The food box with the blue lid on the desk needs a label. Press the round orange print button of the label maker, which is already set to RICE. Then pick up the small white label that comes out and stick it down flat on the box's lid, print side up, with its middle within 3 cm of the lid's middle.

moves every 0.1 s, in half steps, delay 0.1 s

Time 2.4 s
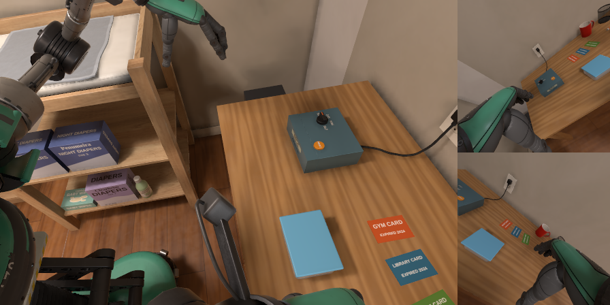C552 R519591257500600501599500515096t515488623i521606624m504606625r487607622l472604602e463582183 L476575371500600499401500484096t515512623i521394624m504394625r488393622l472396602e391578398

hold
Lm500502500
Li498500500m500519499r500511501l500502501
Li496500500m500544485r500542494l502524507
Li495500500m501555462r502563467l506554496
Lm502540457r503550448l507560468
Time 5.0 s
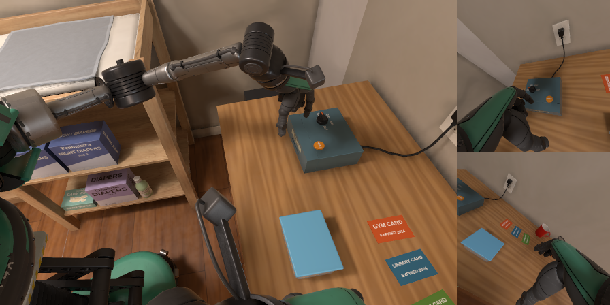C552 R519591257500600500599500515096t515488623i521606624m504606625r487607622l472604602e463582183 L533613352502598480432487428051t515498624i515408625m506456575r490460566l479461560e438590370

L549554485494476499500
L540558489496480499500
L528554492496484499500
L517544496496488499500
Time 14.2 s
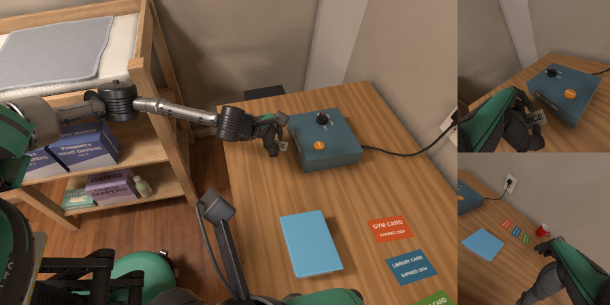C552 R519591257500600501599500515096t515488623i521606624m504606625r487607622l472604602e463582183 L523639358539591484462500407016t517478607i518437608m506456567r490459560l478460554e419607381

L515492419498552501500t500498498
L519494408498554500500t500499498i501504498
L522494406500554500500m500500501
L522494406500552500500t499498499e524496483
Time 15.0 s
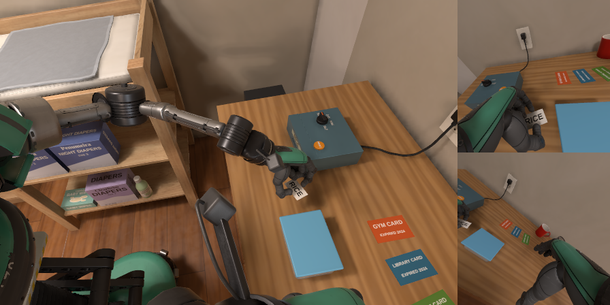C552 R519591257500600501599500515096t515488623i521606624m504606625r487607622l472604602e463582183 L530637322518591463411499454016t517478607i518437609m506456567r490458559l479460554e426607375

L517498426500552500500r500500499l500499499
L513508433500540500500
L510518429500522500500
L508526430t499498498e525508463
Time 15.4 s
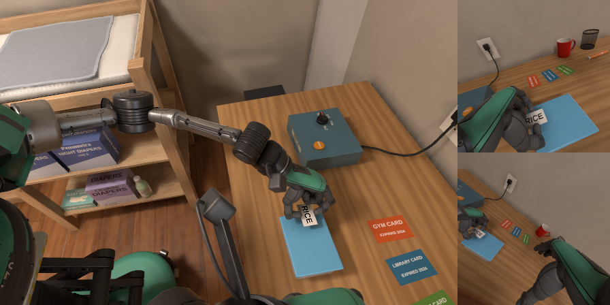C552 R519591257500600500599500515096t515488623i521606624m504606625r487607622l472604602e463582183 L533638304505591459401499485016t518477607i518437609m506456565r490458558l479459553e434607366

L506526446t499499499i501504498m500500501e517506471
L503520468m500500502r500500501l500501501
Lr500500502l500501502
L499502498i501505498
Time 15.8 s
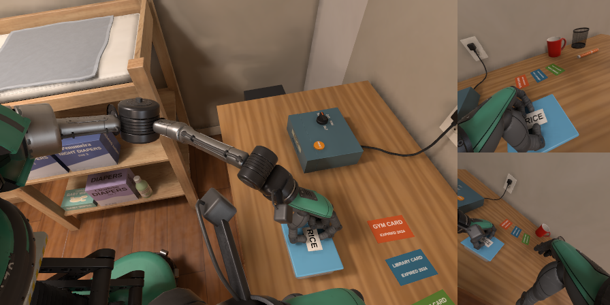C552 R519591257500600501599500515096t515488623i521606624m504606625r487607622l472604602e463582183 L534642296505591459401499486016t517478607i518437609m506456566r490458559l478459553e437608362

hold
hold
L498498500
L497498497498498500500
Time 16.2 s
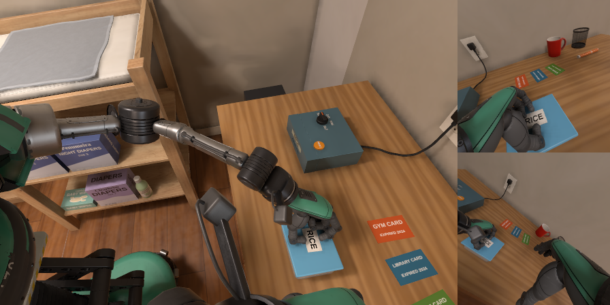C552 R519591257500600501599500515096t515488623i521606624m504606625r487607622l472604602e463582183 L534642296505591459401499485016t517478607i518437609m506456567r490458560l478460554e437608362

L497500497
L498504500
L500506500
hold
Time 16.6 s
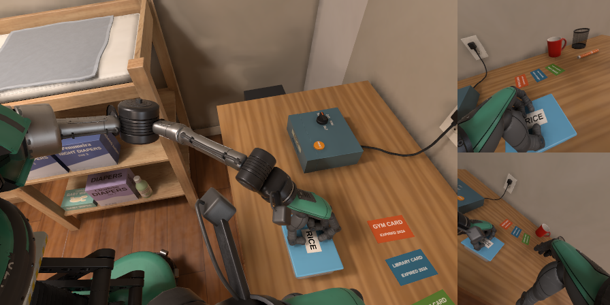C552 R518591257500600501599500515096t515488623i521606624m504606625r487607622l472604602e463582183 L533643296506591458401499485016t517478607i518437609m506456567r490458560l478460554e436609362

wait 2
L498500500t500499499i500502499
L498496500t500499500i500500501
L500492500t500501500i500499500
L498488500t500502500i500498500
L484488496499502504500t499505500i499494499m500500502r500500501l500500501
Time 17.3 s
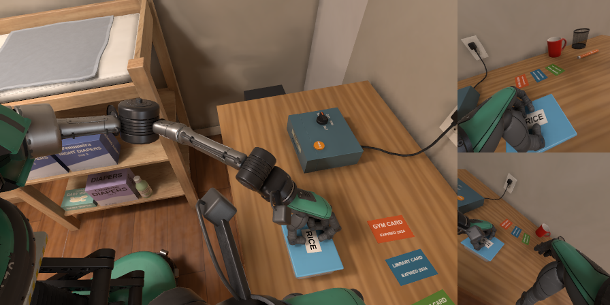C552 R519591257500600501599500515096t515488623i521606624m504606625r487607622l472604602e463582183 L533641296506591458401499485018t517479607i518436609m506456567r490458560l478460554e436608362

L470492495498504510500t498508502i498488499m500501504r500501503l500501502
L464494494499506514500t499505500m500501505r500502503l501502503
L464498494499506514500t500501499m500500504r500502503l501501503
L476504497498504508500t500497498m500500503r500500502
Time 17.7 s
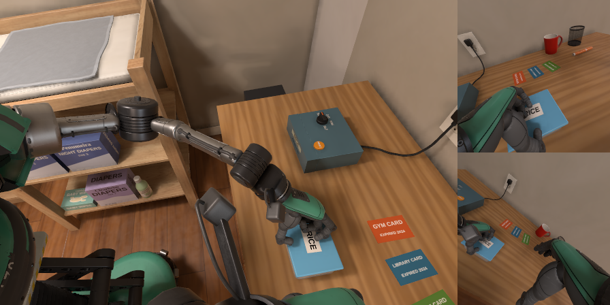C552 R519591257500600501599500515096t515488623i521606624m504606625r487607622l472604602e463582183 L527640295497590457401491488029t516485607i516425608m506457572r490460563l479461558e436608364

L490510500t500497499r500500502
L500512500l500500501
L500512500m500500501r500500502l500500501
hold
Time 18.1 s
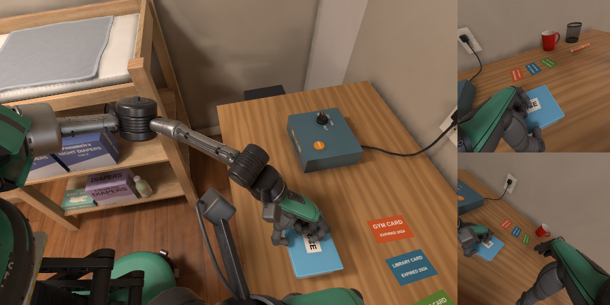C552 R519591257500600501599500515096t515488623i521606624m504606625r487607622l472604602e463582183 L525642294496590456401490489026t516482606i516425607m506457574r490460565l479461559e435609364

L498508500
hold
hold
L498486501
L497462503
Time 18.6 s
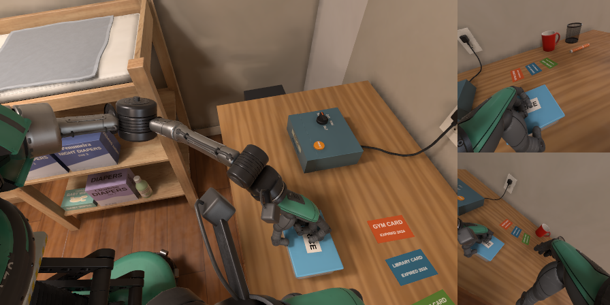C552 R518591257500600501599500515096t515488623i521606624m504606625r487607622l472604602e463583183 L525642295496590457401490489026t516482606i516425607m506457574r490460566l479461559e435609364

L492432517
L483418531e495466530
L472420549e484466543
L466432560e473472547
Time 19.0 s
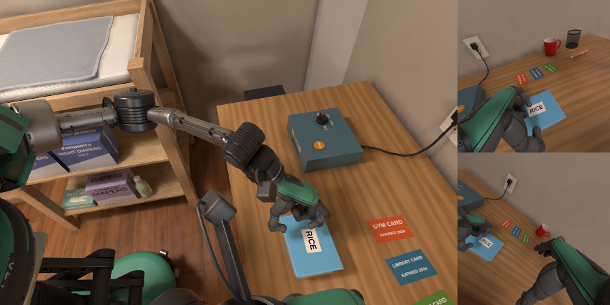C552 R519591257500600501599500515096t515488623i521606624m504606625r487607622l472604602e463583183 L522627300496590457401490489026t516482606i516424608m506457574r490460566l479461559e434603370

L466446560
L472452551
L479466538
L485476527
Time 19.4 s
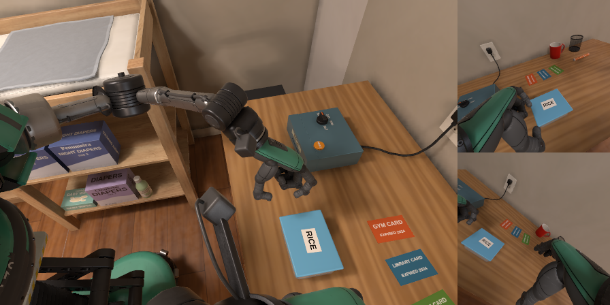C552 R519591257500600501599500515096t515488623i521606624m504606625r487607622l472604602e463582183 L516617311496590457401490489026t516482606i516424608m506457574r490460566l479461559e428599377

L491486514
hold
hold
hold
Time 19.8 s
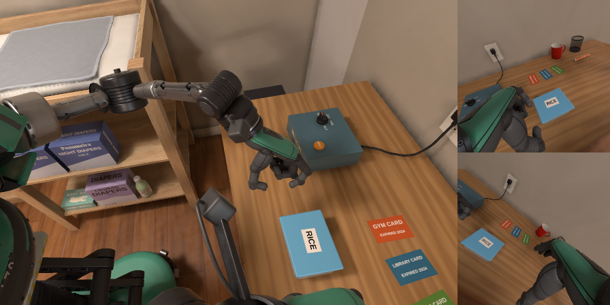C552 R519591257500600501599500515096t515488623i521606624m504606625r487607622l472604602e463582183 L515615313496590457401490489026t516482606i516424608m506457574r490460566l479461559e427599378

hold
hold
hold
hold
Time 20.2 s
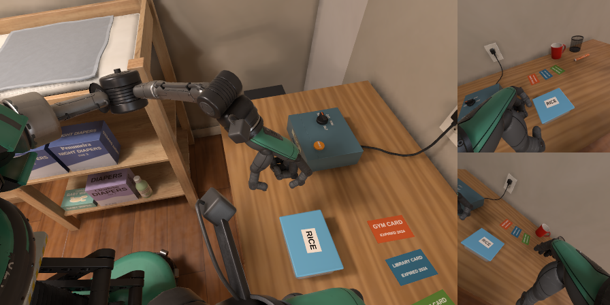C552 R519591257500600501599500515096t515488623i521606624m504606625r487607622l472604602e463582183 L515615313496590457401490489026t516482606i516424608m506457574r490460566l479461559e427599378

hold
hold
